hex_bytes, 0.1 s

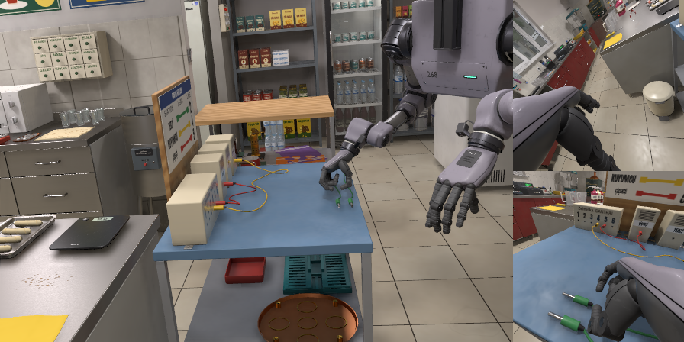R 214 563 1498, 3 88 -48, -100 6 5, 11, tips 16 28 108, 23 65 109, 5 44 74, -11 40 66, -27 38 59. L 358 410 901, 0 100 0, 87 0 49, 96, tips 15 12 123, 26 -105 124, 5 -106 125, -16 -106 122, -40 -102 103. Base. Camera 596, -3 30 95, 100 9 0

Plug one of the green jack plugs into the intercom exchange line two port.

81B812839800800800E38800800800800800800800800800800800800800800800800800800800800800000800800800800800800800800800800800800800800800800800800
